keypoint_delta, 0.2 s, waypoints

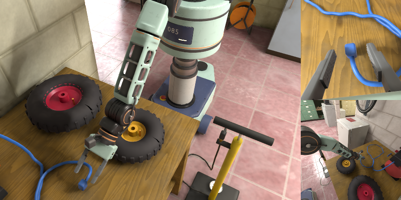R -199 727 365, -48 58 -66, -87 -18 47, 52. Camera 1412, 1 72 69, 100 -1 0

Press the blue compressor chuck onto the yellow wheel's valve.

R499502499500500499500500499
